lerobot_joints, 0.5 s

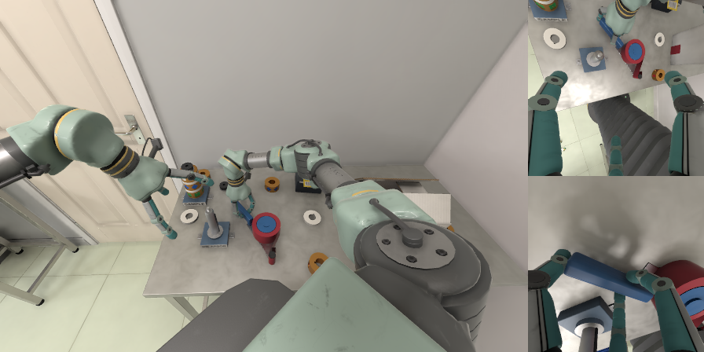R joints 66 41 -87 70 -127 93 5, 521 -322 814, -14 1 -99, -99 5 14, 66, tips 0 -77 146, 16 17 148, -16 16 147. L joints 96 10 -89 90 -98 83 -51, 458 -113 1099, -11 -40 -91, -24 -88 41, 142, tips 0 82 147, 71 -41 147, -71 -41 147. Torso joints 442. Base. Head -41 43. Camera 89 -57 1483, 54 -48 -69, -66 -75 0
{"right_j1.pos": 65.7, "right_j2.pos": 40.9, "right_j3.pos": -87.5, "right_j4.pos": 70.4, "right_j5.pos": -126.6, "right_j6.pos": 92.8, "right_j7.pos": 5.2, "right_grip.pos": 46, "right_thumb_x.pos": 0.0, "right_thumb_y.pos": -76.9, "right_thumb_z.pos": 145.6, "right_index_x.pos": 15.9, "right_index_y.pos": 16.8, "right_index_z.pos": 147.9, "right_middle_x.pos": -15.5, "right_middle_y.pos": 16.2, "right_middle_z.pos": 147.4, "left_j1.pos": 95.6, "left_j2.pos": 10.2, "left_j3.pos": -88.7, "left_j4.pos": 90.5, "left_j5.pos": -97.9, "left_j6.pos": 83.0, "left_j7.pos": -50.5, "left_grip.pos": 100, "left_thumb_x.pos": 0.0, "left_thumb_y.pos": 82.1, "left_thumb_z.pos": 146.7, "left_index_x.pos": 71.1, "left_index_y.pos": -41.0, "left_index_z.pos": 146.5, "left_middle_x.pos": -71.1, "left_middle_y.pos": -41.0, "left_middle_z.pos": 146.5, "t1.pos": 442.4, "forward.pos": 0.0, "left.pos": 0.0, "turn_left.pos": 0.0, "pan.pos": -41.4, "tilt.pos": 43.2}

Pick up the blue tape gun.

{"right_j1.pos": 69.5, "right_j2.pos": 43.2, "right_j3.pos": -88.1, "right_j4.pos": 75.4, "right_j5.pos": -126.5, "right_j6.pos": 96.8, "right_j7.pos": 6.1, "right_grip.pos": 35, "right_thumb_x.pos": 0.0, "right_thumb_y.pos": -59.3, "right_thumb_z.pos": 150.1, "right_index_x.pos": -19.8, "right_index_y.pos": -2.1, "right_index_z.pos": 123.4, "right_middle_x.pos": 17.5, "right_middle_y.pos": -1.7, "right_middle_z.pos": 124.7, "left_j1.pos": 95.6, "left_j2.pos": 10.3, "left_j3.pos": -88.7, "left_j4.pos": 90.8, "left_j5.pos": -98.0, "left_j6.pos": 82.9, "left_j7.pos": -50.3, "left_grip.pos": 100, "left_thumb_x.pos": 0.0, "left_thumb_y.pos": 82.1, "left_thumb_z.pos": 146.7, "left_index_x.pos": 71.1, "left_index_y.pos": -41.0, "left_index_z.pos": 146.5, "left_middle_x.pos": -71.1, "left_middle_y.pos": -41.0, "left_middle_z.pos": 146.5, "t1.pos": 442.4, "forward.pos": 0.0, "left.pos": 0.0, "turn_left.pos": 0.0, "pan.pos": -41.4, "tilt.pos": 43.2}
